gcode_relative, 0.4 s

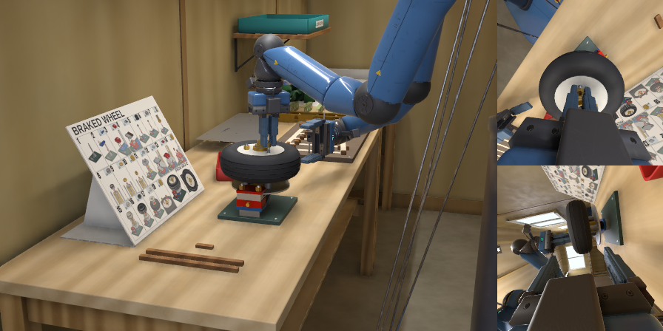R 386 -243 130, 41 91 0, 0 0 -100, 88. L 454 -25 187, 1 -1 -100, 88 48 1, 12. Camera 179 1456 556, 21 -94 -28, -98 -21 -1

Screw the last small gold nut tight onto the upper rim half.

T1 G91 G1 X0.1 Y0.1 Z0.0
T2 G91 G1 X0.7 Y-0.2 Z-0.1 A-0.2 B-0.2 C-47.4 S0.3
